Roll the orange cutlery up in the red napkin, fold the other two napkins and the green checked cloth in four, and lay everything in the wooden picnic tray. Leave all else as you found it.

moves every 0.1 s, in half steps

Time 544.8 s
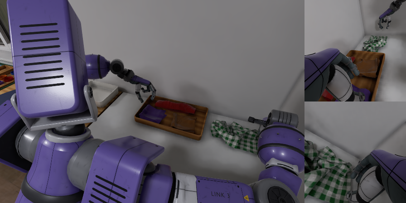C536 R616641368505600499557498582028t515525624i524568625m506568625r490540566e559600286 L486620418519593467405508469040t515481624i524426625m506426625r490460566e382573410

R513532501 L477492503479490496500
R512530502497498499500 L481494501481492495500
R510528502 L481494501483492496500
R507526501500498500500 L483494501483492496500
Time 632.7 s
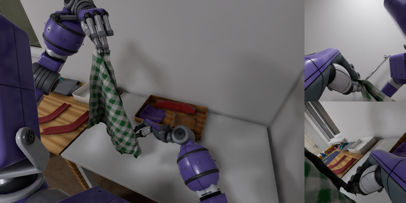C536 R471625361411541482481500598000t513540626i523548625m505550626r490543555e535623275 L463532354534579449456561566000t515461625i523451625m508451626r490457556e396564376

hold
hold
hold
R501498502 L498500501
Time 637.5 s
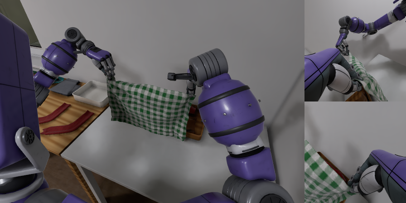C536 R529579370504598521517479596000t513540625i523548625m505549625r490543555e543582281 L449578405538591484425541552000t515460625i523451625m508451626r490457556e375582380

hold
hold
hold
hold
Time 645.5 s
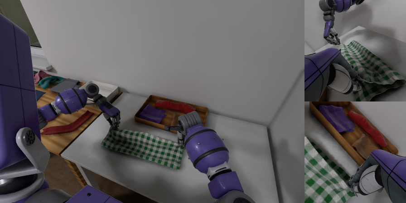C536 R526652371498599484513516598000t513540625i523549625m505550625r490543555e540606281 L441652400511597479412519544000t515460625i523450625m508451627r490457556e363613374

R504520516 L504520514498498505500
R506518515498502501500 L503520512
R504518514498502501500 L504518509499500503500
R504514509 L503514507497500503500
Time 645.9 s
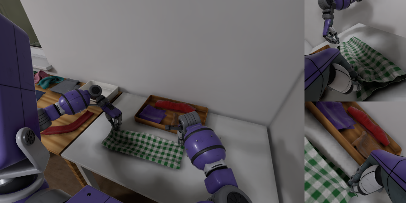C536 R527656374497598482514518597000t513540625i523549625m505550625r490543555e539608285 L442656402508597478411517543000t515460625i523450625m508451627r490457556e367614374

R503510507 L500508506
R502506504500502500500 L500506504
hold
R500500500
hold
L500500500
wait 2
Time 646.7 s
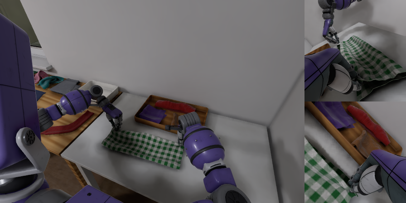C536 R528657375497598482515518597000t513540625i523549625m505550625r490543555e538609286 L442657403508597477411517543000t515460625i523450625m508451627r490457556e368614375

R501502502 L500502500501500502500
R501504502e502494504 L501504502
R501508502 L501506502502500504500e502494504
R503508503 L499510503502500506500e502492504
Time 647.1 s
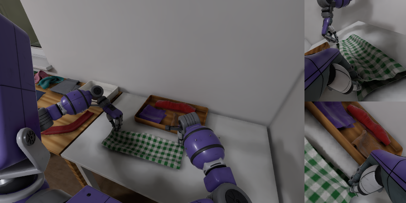C536 R528658375497598482515518597000t513540625i523549625m505550625r490543555e538608286 L442659403506597478411515543000t515460625i523450625m508451627r490457556e369614375

R502510504498500501500 L499510503502500506500
R502510504 L501510502502500506500
R501508502 L501508502502500506500
R500506500 L501506502
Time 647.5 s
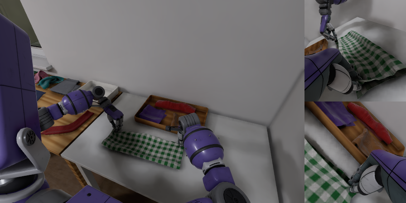C536 R528660376497598481515519597000t513540625i523549625m505550625r490543555e538609287 L442661404502598480410511543000t515460625i524450626m508451627r490457556e370613375

hold
R501502502
R501500502
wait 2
Rt503519493i498492497m501493496r500500501 Lt501483493i498506497m497508495r500500501
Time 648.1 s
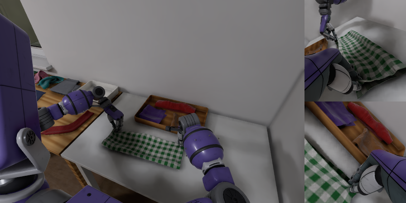C536 R528660376497598481515519597000t513540625i523549625m505550625r490543555e538609287 L442661404502598480410511543000t515460625i524450626m508451627r490457556e370613375

Rt502507497i500502500m501502499r500499505 L498500501501500502500t501495497i500496499m498498497r500501504
R502498499t501493499i501512501m501512500r500498508 L496500502503500501500t500510499i500486500m500485499r500503507
Rt501488499i501516501m500515500r500500507 L496500502503500501500t500516500i500484500m500483499r500501506
R501498502502500499500t501486499i500516499m500514500r500499505 L496498500t499517501i500486500m499485500r500501506
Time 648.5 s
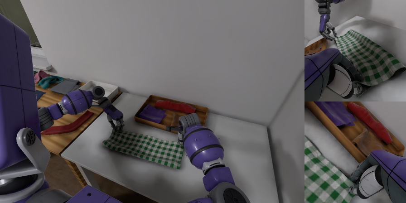C536 R528660376497598481515519597008t515536624i524558626m507560625r490541563e538609287 L442661404501598481410510543014t515467624i524438625m507438625r490459562e370613375

Rt500492500i500508499m500506500r500499503 L496498502503500501500t500508500i500494500m499493500
R500498500m500501500 Lt500502500m500498500
R500498500i500499500 L496500502503498501500r500500501
Rt500501500 L496498502
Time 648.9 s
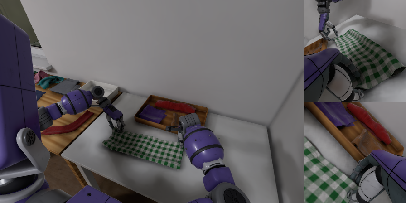C536 R528660376497598482515518597023t515527624i524566625m506566625r490540566e538609287 L441661404501598483410508543028t515475624i524432625m507431625r490460566e368613375

R500498500 L496498502501500502500
R501498502 L496498502503500501500
R503498501502500499500 L498500501503500501500
L496500502503500501500
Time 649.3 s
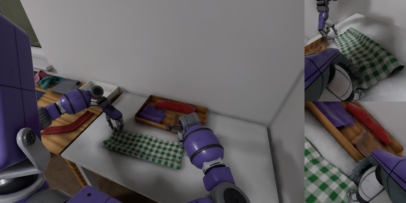C536 R529659376498598482515518597022t515528624i524565625m506566625r490540566e538609287 L440660405500599484410507543028t515475624i524432625m507431625r490460566e367612375

R500498500
L498498501501500502500
L498498501501500502500
hold
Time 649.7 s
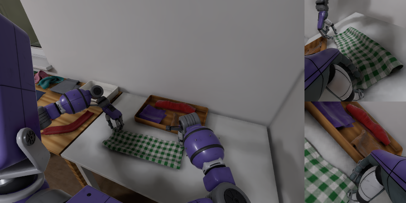C536 R529659376498598483515518597022t515528624i524565625m506566625r490540566e538609287 L440660405499599485410505543028t515475624i524432625m507431625r490460566e367612375

hold
hold
R500498500
R502496499503498501500 L498496501502500499500
R502492499 L498492501
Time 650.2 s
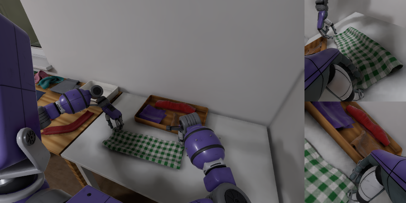C536 R529659376497599484514516598022t515528624i524565625m506566625r490540566e538609287 L439659405499599486410505543028t515475624i524432625m507431625r490460566e367612375

R502490499502498499500 L496488500504500500500
R502486499504498498500 L496484500504500500500
R504482498506498500500 L496480502506500498500
R506482498506496500500 L496478502506500498500
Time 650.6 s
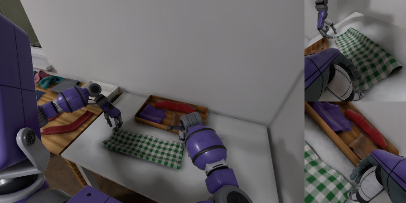C536 R529655376498599487513513598022t515528624i524565625m506566625r490540566e539608285 L439656405500599490410504543028t515475624i524432625m507431625r490460566e365610375

R505480496506492500500 L494478500506500500500
R508478492506488500500 L491478499504498500500
R514476486506482500500 L491476499504498498500
R517474480509476501500 L489474500504498498500
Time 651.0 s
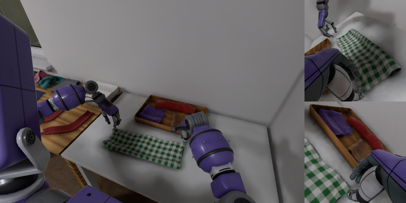C536 R531651375500600491504509600022t515528624i524565625m506566625r490540566e540606281 L437651406500600493409503542028t515475624i524432625m507431625r490460566e361609375

R520472476509470501500 L489472500504498498500
R521472474507468501500 L487470499504496500500
R522470475507466501500 L487470499504496500500
R522472475507466501500 L487472499504496498500
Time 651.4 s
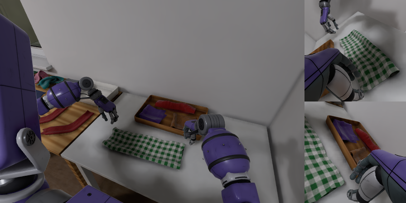C536 R536644369501600498478502597022t515528624i524565625m506566625r490540566e543604274 L434644406501600497408502540028t515475624i524432625m507431625r490460566e357606375

R522472475508468503500 L488474498504498498500
R520476476508472503500 L491476499504498498500
R515482483505478502500 L492482501503498501500e488484498
R511488489503486501500 L494488500
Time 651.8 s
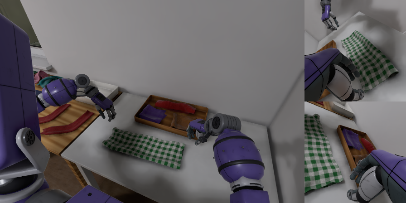C536 R540639365499600503460497591022t515528624i524565625m506566625r490540566e543602270 L432640406501600499408502539028t515475624i524432625m507431625r490460566e354604374

R506494493500492500500 L496492502
R503498497500496500500 L497498499500500500500
hold
hold
hold
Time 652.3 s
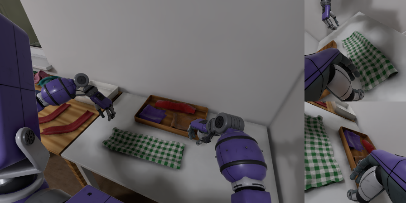C536 R540639364499600503457496590022t515528624i524565625m506566625r490540566e543602270 L432639405501600499408502539028t515475624i524432625m507431625r490460566e353603374

R499500498 L506500498t500506500i500494500m500495500
R498500494500498500500 L512500493t500511500i500489500m500489500
R497498488501496502500 L521502489t500516500i500485500m500485500
R498496484503494501500 L530502483500498500500t500516500i500485500m500485500
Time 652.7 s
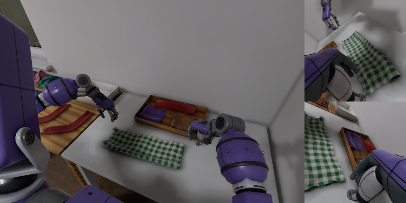C536 R540638362498600504456496589022t515528624i524565625m506566625r490540566e544602269 L435639404501600499408502538055t515488625i524418626m507418625r490460566e354603374

R495494478503492501500 L540502477
R495494474503490501500 L549502471500498500500
R495496472503490503500 L550502470
R497494471503490503500 L554502469
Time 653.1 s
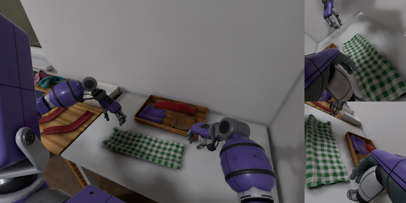C536 R539637357497600506449493586022t515528624i524565625m506566625r490540566e544601264 L445640398501600499407501537070t515496625i524411625m507411625r490460566e359605376

R495494472503488501500 L554502469500498500500
R494494470503488501500 L554502469e529498507
R494494470502490504500 L552502469502498499500
R495494472502490504500 L552502469
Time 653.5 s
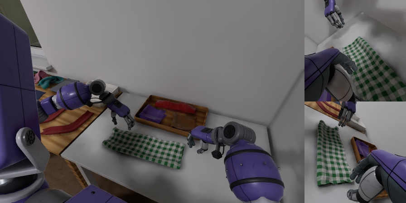C536 R537636351495600508443491581022t515528624i524565625m506566625r490540566e544599258 L457640391501600500407501536070t515496625i524411625m507411625r490460566e366605377

R497494473503490501500 L547506472500498500500
R496496476503490501500 L544510475
R495496474502490504500 L542512476
R494496476502490504500 L538516477499498498500
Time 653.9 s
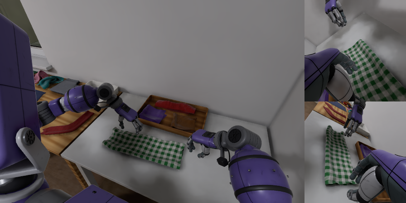C536 R537635345492599509437488577022t515528624i524565625m506566625r490540566e544597253 L466642385501600500406501535070t515496625i524411625m507411625r490460566e373606378

R495498478503490501500 L536516478
R495498478503490501500 L535516481
R497498477502490504500 L537518480
R497498477502490504500 L535518481500498500500
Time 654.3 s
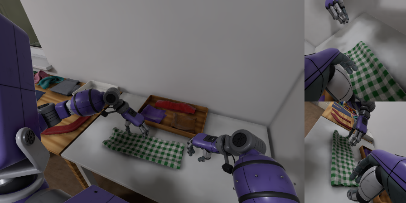C536 R536634341491599510432486572022t515528624i524565625m506566625r490540566e544596250 L473646381502600499406502534070t515496625i524411625m507411625r490460566e380609377

R496498480501490502500 L531518481
R496498480501492502500 L526518485e519502499
R495498483501492502500 L521522489
R496500486501494502500 L516524491
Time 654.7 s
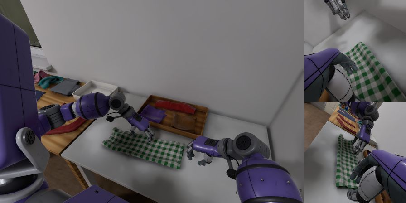C536 R534634336489599511427484567022t515528624i524565625m506566625r490540566e543594247 L479651378501600499406502534070t515496625i524411625m507411625r490460566e384610377

R497500488501494502500 L508524494
R496500491 L503526497
R496500491501496502500 L502526499
R496500491 L502526499
